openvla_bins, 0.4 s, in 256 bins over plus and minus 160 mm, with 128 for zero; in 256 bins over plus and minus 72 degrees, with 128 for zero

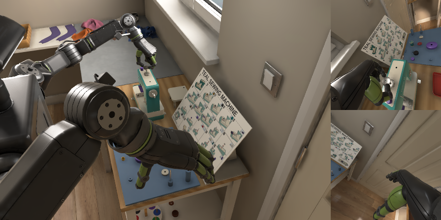R 12 119 510, 1 77 64, 96 -20 22, 96, tips 15 -12 123, 21 106 124, 4 106 125, -13 107 122, -28 104 102. L -89 -195 1305, -4 79 61, -89 -31 35, 12, tips 18 -28 107, 17 -65 108, 7 -45 63, -10 -43 56, -22 -41 51. Base. Camera 930, -1 -77 -64

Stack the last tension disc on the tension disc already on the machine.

128 128 128 128 128 128 255 128 128 128 128 128 128 128 128 128 128 128 128 128 128 128 128 129 130 127 128 128 0 128 128 128 128 128 128 128 128 128 128 128 128 128 128 128 128 128 128
